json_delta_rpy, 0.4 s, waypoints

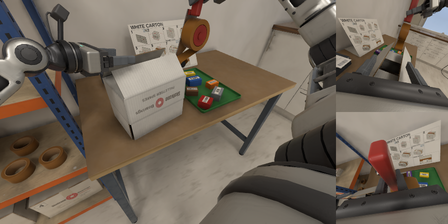R 539 -510 387, 87 10 -49, 0 -98 -19, 22. L 527 -205 273, 21 -95 -24, -98 -21 0, 82. Base. Head -38 41. Camera 106 -52 426, 59 -46 -66, -62 -79 0

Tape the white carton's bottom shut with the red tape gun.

{"right": {"position": {"x": -0.5, "y": -4.4, "z": -44.4}, "rotation": {"roll": 4.0, "pitch": 0.4, "yaw": -0.1}, "grip": 0.00}, "left": {"position": {"x": -0.3, "y": -0.9, "z": -56.5}, "rotation": {"roll": 0.0, "pitch": 0.0, "yaw": -0.3}, "grip": 0.69}, "base": {"forward": -0.1, "left": 0.0, "turn_left": 0.0}, "head": {"pan": 0.2, "tilt": 0.0}}
